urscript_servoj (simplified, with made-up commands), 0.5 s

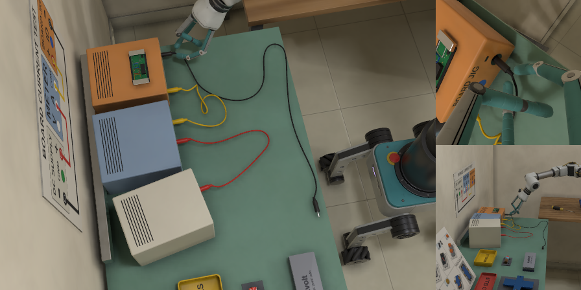R joints 107 58 -107 91 -106 50 37, 738 -300 52, 59 4 -81, -81 -6 -59, 43, tips 0 53 155, 13 8 200, -14 7 200. Torso joints 255. Camera 719 504 1351, -4 -37 -93, -99 15 -2
servoj([1.8600, 1.0175, -1.8753, 1.5845, -1.8543, 0.8679, 0.6372])
rq_move(192)
set_thumb([0.000, 0.053, 0.155])
set_index([0.013, 0.008, 0.200])
set_middle([-0.014, 0.007, 0.200])
set_torso([0.255])

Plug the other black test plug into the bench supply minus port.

servoj([1.8928, 1.1057, -1.8697, 1.7770, -1.7154, 0.8059, 0.3285])
set_index([0.014, 0.008, 0.199])
set_middle([-0.014, 0.008, 0.199])
